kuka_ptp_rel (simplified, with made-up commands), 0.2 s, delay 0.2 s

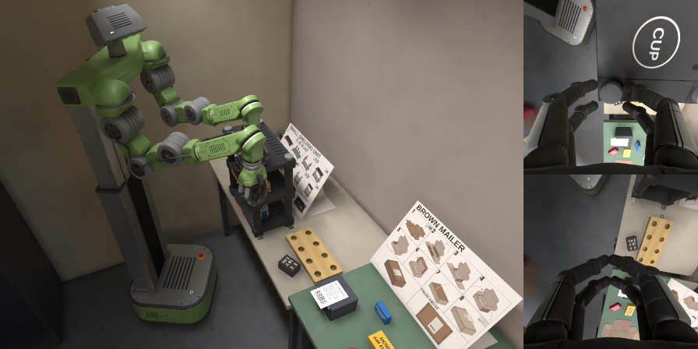R joints 15 19 91 5 66 -155 10, 558 -325 1159, 0 0 -100, 76 65 0, 0, tips 18 -8 146, 18 5 146, -18 6 146, -18 -7 146. L joints -32 27 71 18 112 157 -7, 529 -86 1143, 0 0 -100, 88 48 0, 36, tips 19 26 147, 18 -26 147, -18 -27 147, -18 27 146. Torso joints 798. Base. Camera 694 -1267 2022, -9 78 -62, 100 9 -3

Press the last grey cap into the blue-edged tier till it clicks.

L: PTP_REL {A1 -0.01, A2 0.43, A3 -0.17, A4 -0.24, A5 -0.07, A6 0.08, A7 -0.06}
L: GRIP(18.5)
L: SET_thumb({thumb_x 0.0, thumb_y -4.5, thumb_z 0.0})
L: SET_index({index_x 0.0, index_y 3.9, index_z 0.0})
L: SET_middle({middle_x 0.0, middle_y 4.5, middle_z 0.0})
L: SET_ring({ring_x 0.0, ring_y -3.6, ring_z 0.0})
